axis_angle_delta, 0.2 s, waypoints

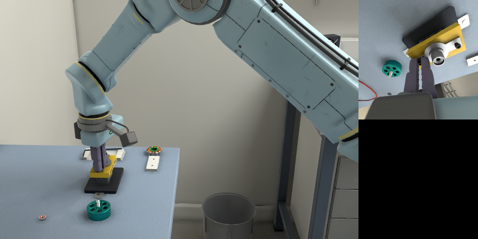R 579 -282 63, 1 0 -100, -34 -94 0, 5. Base. Camera 360 487 502, 6 -92 -40, -100 -6 -1

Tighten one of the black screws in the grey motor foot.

position: 0.1 0.0 0.0; rotation: 0.02 0.00 -1.00 29.5; gripper: 0.0
base: 0.0 0.0 0.0
